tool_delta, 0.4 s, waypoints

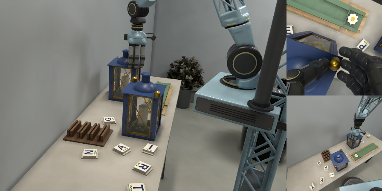R -14 416 1462, 0 100 0, 13 0 -99, 22, tips 0 -23 175, 30 18 177, 0 23 178, -30 18 177. Camera 651, 3 38 92, 100 -7 0

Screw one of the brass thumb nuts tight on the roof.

R499501502500500510484t500507498i500496499m500493499r500496499
